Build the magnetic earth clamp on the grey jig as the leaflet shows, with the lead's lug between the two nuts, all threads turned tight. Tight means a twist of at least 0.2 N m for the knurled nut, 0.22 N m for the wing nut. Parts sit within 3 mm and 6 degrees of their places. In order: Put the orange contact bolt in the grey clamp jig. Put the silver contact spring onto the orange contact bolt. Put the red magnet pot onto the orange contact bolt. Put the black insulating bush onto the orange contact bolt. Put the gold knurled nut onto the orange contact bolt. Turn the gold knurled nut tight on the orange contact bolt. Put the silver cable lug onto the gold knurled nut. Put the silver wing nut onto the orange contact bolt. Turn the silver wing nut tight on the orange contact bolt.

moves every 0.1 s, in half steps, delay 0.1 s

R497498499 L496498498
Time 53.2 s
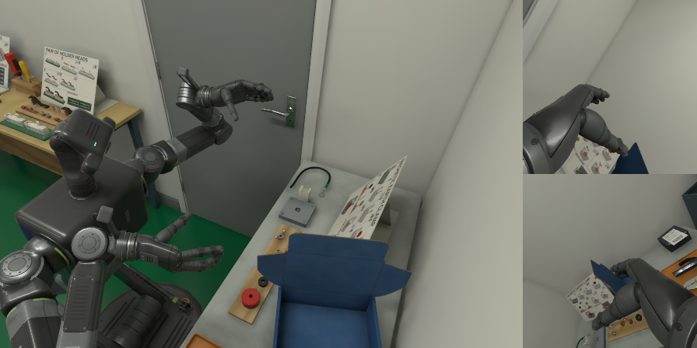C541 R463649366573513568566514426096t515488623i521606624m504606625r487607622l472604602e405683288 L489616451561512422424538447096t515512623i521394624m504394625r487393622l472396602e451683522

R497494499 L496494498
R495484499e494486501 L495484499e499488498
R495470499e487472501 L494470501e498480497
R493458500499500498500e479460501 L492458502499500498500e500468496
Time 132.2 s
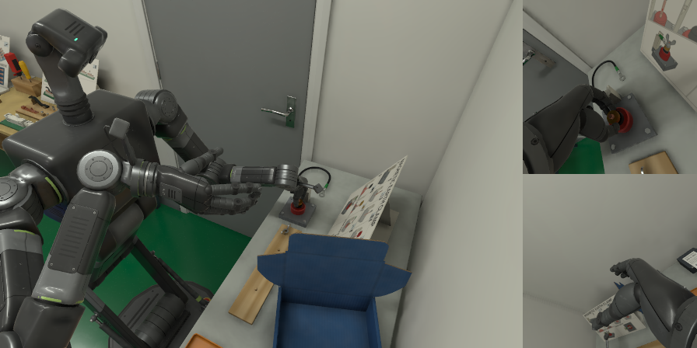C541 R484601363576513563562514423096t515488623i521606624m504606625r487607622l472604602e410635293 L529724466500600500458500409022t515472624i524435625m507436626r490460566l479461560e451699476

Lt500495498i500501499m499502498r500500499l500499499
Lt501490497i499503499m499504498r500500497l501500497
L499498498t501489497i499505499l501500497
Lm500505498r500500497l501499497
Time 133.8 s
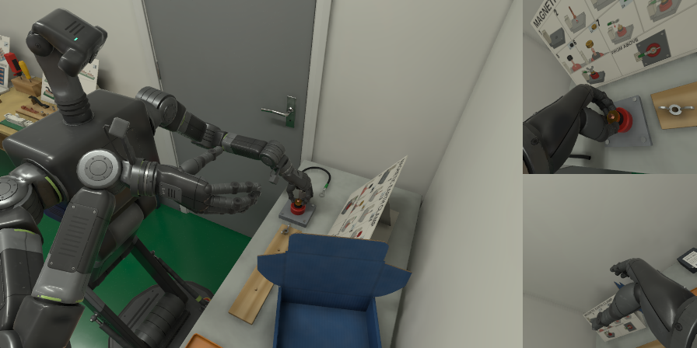C541 R484600364576513563562514423096t515488623i521606624m504606625r487607622l472604602e410635293 L529724466499600501403499524019t515471624i523435625m506437625r490459557l478459552e442683516

L500498500498602501500
L500498500498600501500
L498498501498602501500
L497498499497606499500
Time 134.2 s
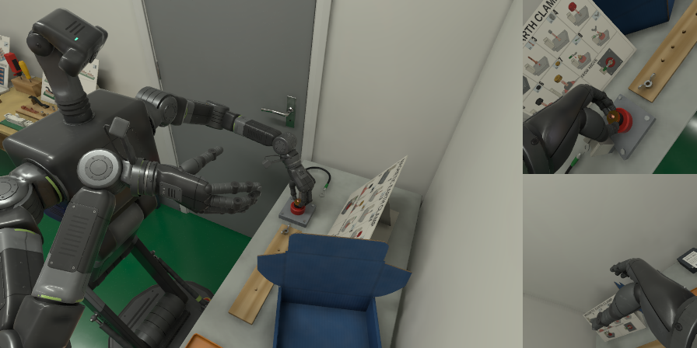C541 R484600364576513563562514423096t515488623i521606624m504606625r487607622l472604602e410635292 L529724466499600501442499581019t515471624i523435625m506437625r490458556l478458551e451668525

L499498498497608499500
L498498497498612501500
L498498497500614500500
L496498498500616500500
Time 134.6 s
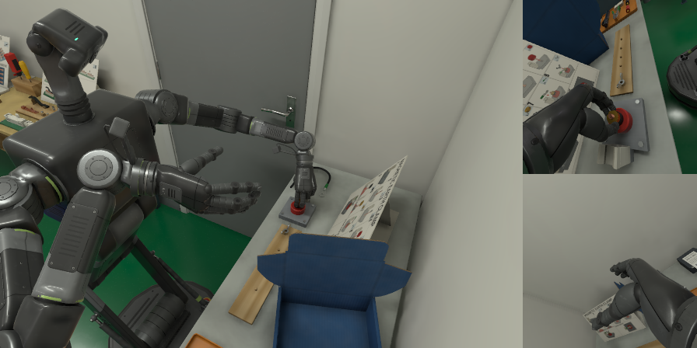C541 R484600364576513563562514423096t515488623i521606624m504606625r487607622l472604602e410635292 L530724466499600500510500599019t515471624i523435625m506437625r490458556l478458551e464669515

L497498499500616500500
L497496499500604500500t499494498i500503499m500502499
L497496499500580500500t500499500i500501500m500501500
L497498499500544500500t500501500i500499500m500499500
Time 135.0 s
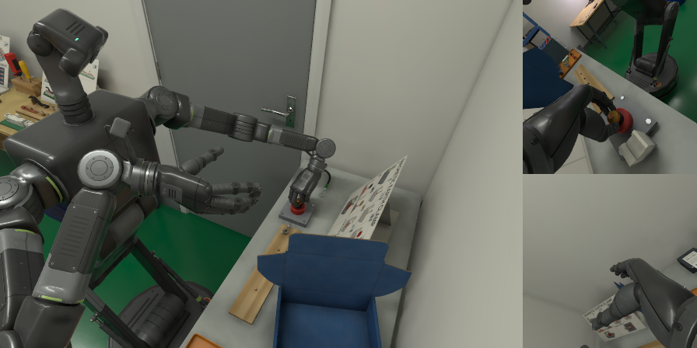C541 R485601364576514563562514423096t515488623i521606624m504606625r487607622l472604602e410635293 L530724466500600500570500571019t515471624i523435625m506437625r490458556l478458551e479666499

L497498499502496499500t500501500i500498500m500498500
L497498502502448499500t500502500i500498500m500497500e477504537
L497498502502408499500t500502500i500497500m500497500
L497498502500384500500t500504500i500497500m500497500
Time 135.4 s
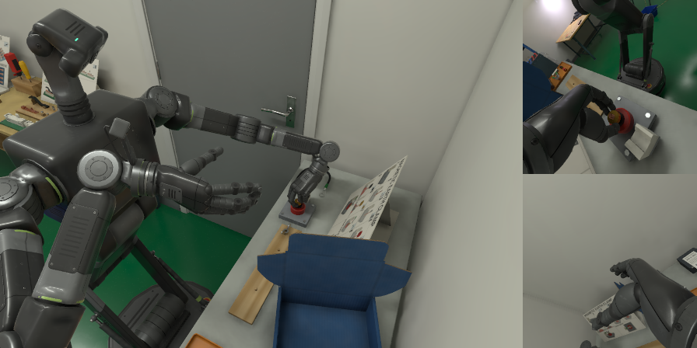C541 R484601363576513563562514423096t515488623i521606624m504606625r487607622l472604602e410635293 L530724465500600500579500562024t515473624i523433625m506435625r490458556l478458551e480666498

L496498500500374500500t500503500
L498496501500374500500t500501500m500497500r500501502l500501502
L499496498499378498500i500499500r500501504l500501503
L499496498499384498500m500498500l501502506e426474576
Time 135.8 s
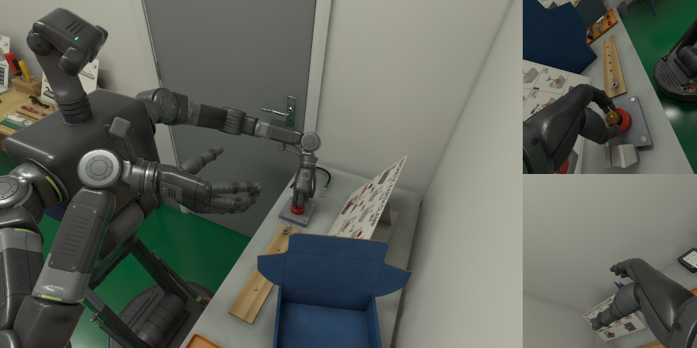C541 R484601364576514563562514423096t515488623i521606624m504606625r487607622l472604602e410635292 L529724466499600501511499599030t515477624i523431625m506432625r490458557l478459551e465668515

L498496497499392498500r500501506e437482555
L498494497499398498500l500500503e437522523
L498496497501400497500t500501500r500501504l500500502e437556495
L499498498502398499500l500500502
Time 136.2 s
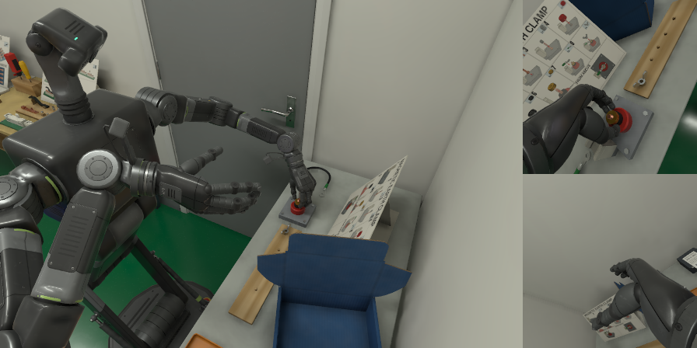C541 R484600364576513563562514423096t515488623i521606624m504606625r487607622l472604602e409635292 L529724466499600500448499585031t515476624i523430625m506430625r490460562l479461557e451666525

L499496498502398499500r500500502e456576456
L499498498502390499500
L500498500502380499500
L501498497502374499500
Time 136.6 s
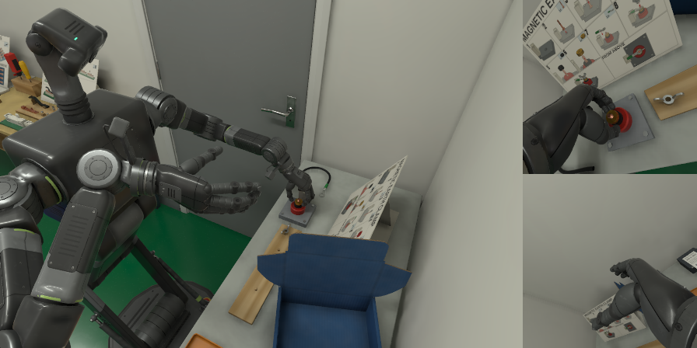C541 R484600364576513563562514423096t515488623i521606624m504606625r487607622l472604602e410635292 L529724466499600500403499524032t515477624i523430625m506430625r490460566l478460559e442681517

L501498497502370499500
L500498496503372501500
L498498497503378501500t500498500i500503500m500502500
L497496495503400501500t500495500i500505500m500504500
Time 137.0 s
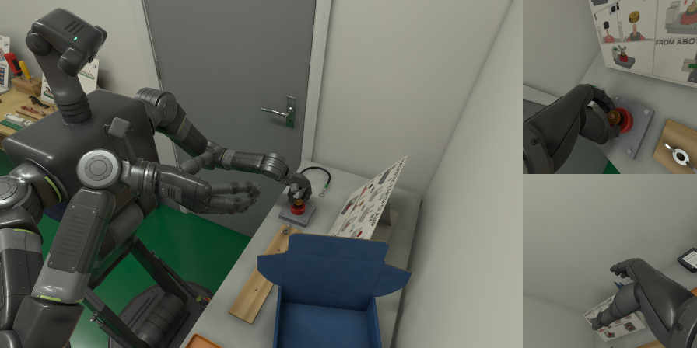C541 R484600364576513563562514423096t515488623i521606624m504606625r487607622l472604602e410635293 L529724466500600499418499443032t515477624i523430625m506430625r490460566l478460559e444696493

L497498495503430501500i500505500m500504500
L498498497501464502500t500496500i500505500m500504500
Lt500496500i500505500m500504500
L497498499501498502500t500499500i500500499m500499500
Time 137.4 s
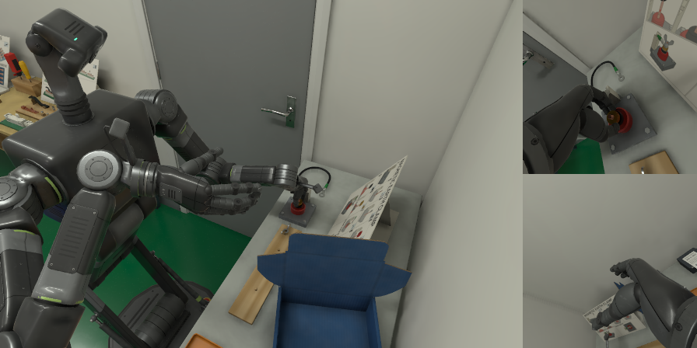C541 R484601363576513563562514423096t515488623i521606624m504606625r487607622l472604602e410635293 L530724465500600500458500409023t515472624i524435626m506434625r490460566l478460559e451699477

Lt500497499i500502499m500501499
Lt501492498i499504499m500503499r500500498l501500498
L497498499500512500500t501489497i499507498m500505498r500500497e498498520
L498498501500532500500l501500497
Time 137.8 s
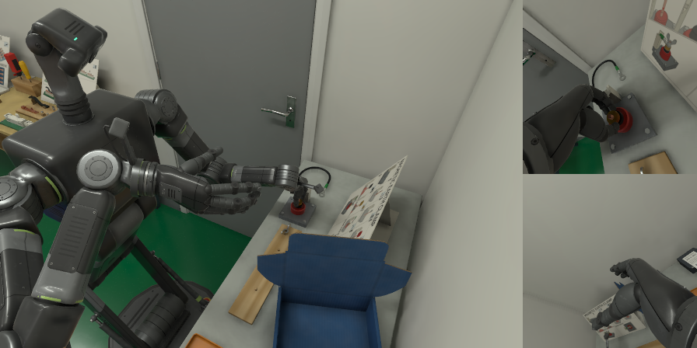C541 R484601364576513563562514423096t515488623i521606624m504606625r487607622l472604602e410635293 L529724465500600500459500409021t515471624i524435625m506435625r491460566l479460559e451699476

L498498501500562500500i499507498m500506498r500500497
L498498501498588501500m500505499r500500497l500500498
L497498502498606501500l500500498
L498498501497610499500r499500497l500500498e465458622
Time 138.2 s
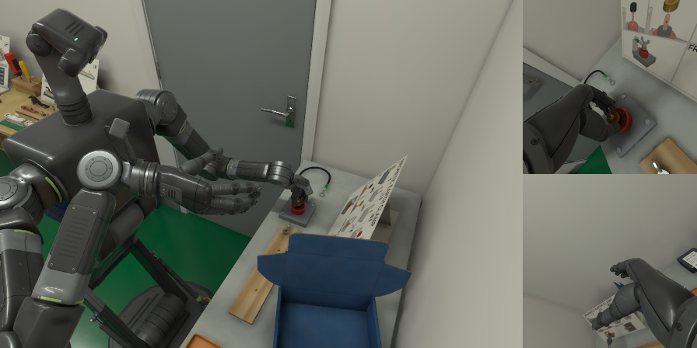C541 R484601363576513563562514423096t515488623i521606624m504606625r487607622l472604602e410635293 L530724465499600500428500430020t516471624i524436625m506436625r491460562l479460556e447698488

L498498501499612498500
L497498499497614499500t499490498r500499497l500499498
L497498499498614501500
L497498499498614501500
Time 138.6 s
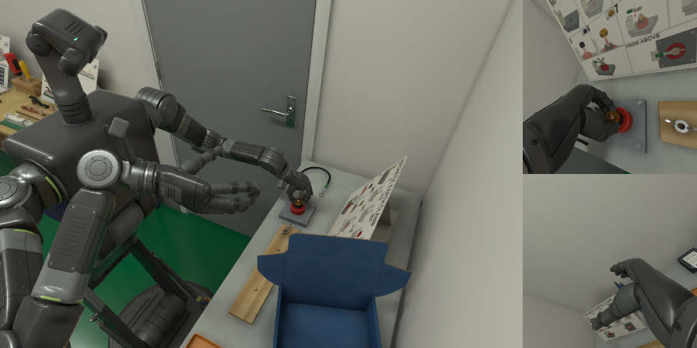C541 R484600364576513563562514423096t515488623i521606624m504606625r487607622l472604602e410635293 L529724466499600501400499499019t516471624i524436625m506436625r490460559l479460553e442687511

L499498498497610499500r500499499l500499499
L500498500497602499500
L500498500497596499500
L500498500498596501500t500490497i499505499r499499499l500500499
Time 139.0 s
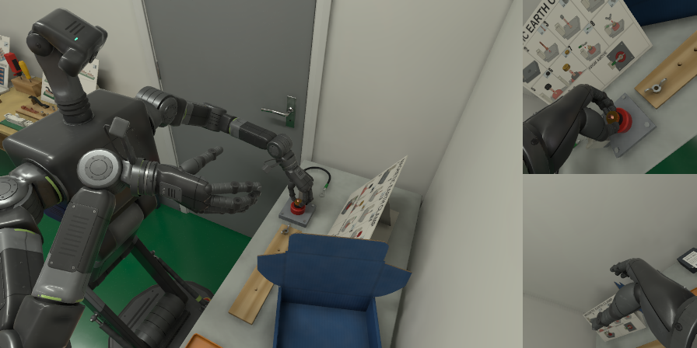C541 R484600364576513563562514423096t515488623i521606624m504606625r487607622l472604602e410635293 L529724466499600501426499567019t515471624i524437625m506435625r490459557l478459552e448669525

L500498500498598501500
L499498498498604501500
L499498498497610499500
L498498497497614499500
